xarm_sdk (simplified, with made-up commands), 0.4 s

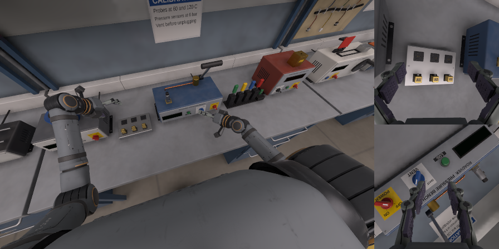R 509 -249 109, 80 41 -43, -5 77 64, 42. L 623 227 187, 48 -31 -82, 10 -91 40, 106. Camera 119 -21 697, 50 -16 -85, -30 -95 0
right.set_servo_cartesian([508.8, -248.9, 108.7, 124.0, 39.7, 140.6])
right.set_gripper_position(337)
left.set_servo_cartesian([623.3, 226.9, 186.9, 153.8, -24.2, 17.6])
left.set_gripper_position(850)

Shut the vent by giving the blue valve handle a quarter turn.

right.set_servo_cartesian([507.0, -279.9, 80.5, 120.2, 35.5, 130.6])
left.set_servo_cartesian([623.2, 227.0, 186.8, 153.8, -24.3, 17.7])
